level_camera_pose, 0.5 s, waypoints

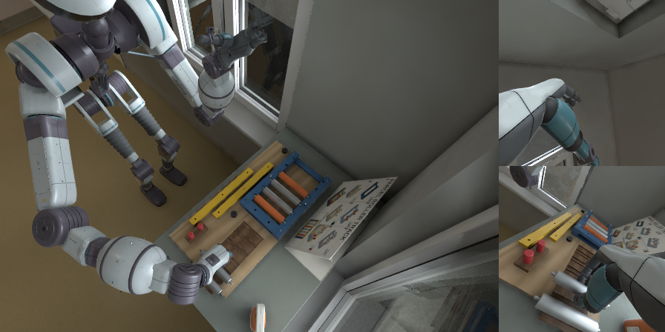R -95 1066 201, -3 100 -3, 70 4 72, 22, tips 21 35 153, 29 78 154, 6 78 154. L -42 488 658, -27 -73 -63, -95 30 5, 119, tips 21 14 152, 30 -130 154, 6 -130 154. Base. Camera 1937, 2 87 49, 100 -2 0
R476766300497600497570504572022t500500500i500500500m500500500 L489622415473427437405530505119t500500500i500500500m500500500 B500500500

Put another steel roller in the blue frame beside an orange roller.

R492754317498600497570503572008t502521494i500489497m501493497
